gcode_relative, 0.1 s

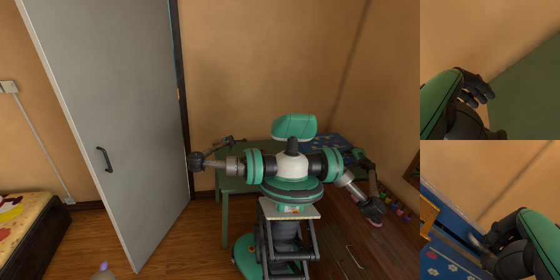R 413 -580 134, 76 -12 -64, 64 5 76, 0, tips 15 39 123, 24 49 122, 4 60 125, -12 61 121, -28 62 110. L 537 283 137, 27 2 -96, -96 -8 -27, 48, tips 15 -15 124, 21 -78 126, 4 -78 125, -12 -79 122, -27 -81 109. Base. Camera -813 421 1080, 84 0 -54, -1 -100 -3

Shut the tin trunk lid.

T1 G91 G1 X0.0 Y0.0 Z0.0 A0.0 B0.0 C0.0 S0.0
T1 M100 (index) -1.1 1.5 1.2
T2 G91 G1 X0.0 Y0.0 Z0.0 A0.0 B0.0 C0.0 S48.1
